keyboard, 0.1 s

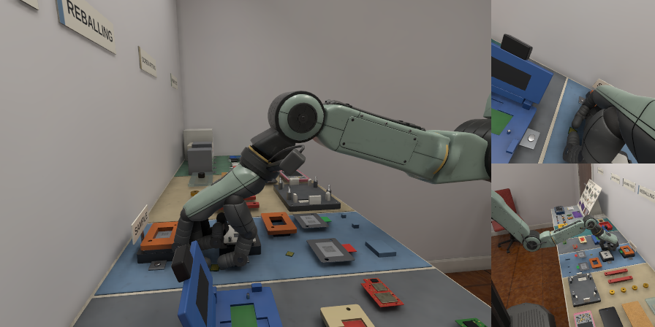R -50 237 356, 1 100 -9, -100 2 9, 0, tips 22 42 128, 24 71 130, 8 52 80, -14 51 71. Base. Camera 234, 0 20 98, 100 2 0

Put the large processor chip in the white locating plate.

> x1 index 1 -2 0
